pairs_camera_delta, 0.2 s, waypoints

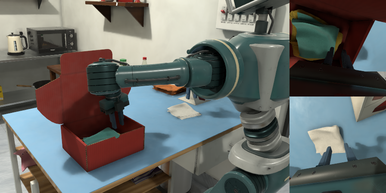R 257 -1 1463, -6 95 32, 86 -11 49, 40. L -111 112 1101, 10 90 43, 76 -35 54, 25. Base. Camera 570, 3 -94 -33

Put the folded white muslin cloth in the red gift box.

R: position x=+0 y=+0 z=+0 | L: position x=-3 y=-14 z=-7 rotation rx=-0.8 ry=-0.4 rz=+1.0 | base forward=+0 left=+0 turn_left=+0.0
